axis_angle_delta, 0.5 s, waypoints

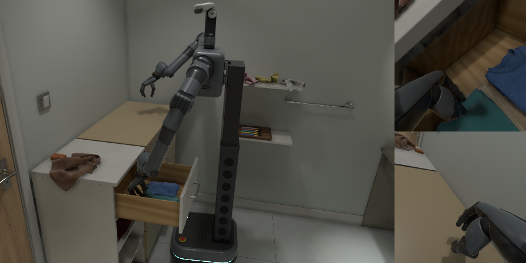R 484 -346 1110, 0 1 -100, 94 34 1, 33, tips 17 22 123, 26 72 125, 6 72 125, -15 72 121. L 322 471 810, -36 3 -93, -93 8 36, 3, tips 11 -30 124, 24 -48 124, 6 -52 126, -13 -48 121. Base. Camera -30 1776 1735, 6 -92 -38, -99 -9 5

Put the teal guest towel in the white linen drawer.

right position: 0.0 0.0 0.0; gripper: 3.3; thumb: 0.0 0.0 0.0; index: 0.0 0.0 0.0; ring: 0.0 0.0 0.0
left position: 0.6 -0.1 0.2; rotation: -0.08 -0.99 0.06 4.6; gripper: 4.2; thumb: 0.6 1.4 0.0; index: 0.3 -3.0 0.0; middle: 0.0 -2.3 -0.1; ring: -0.2 -2.9 0.0
base: 0.0 0.0 0.0
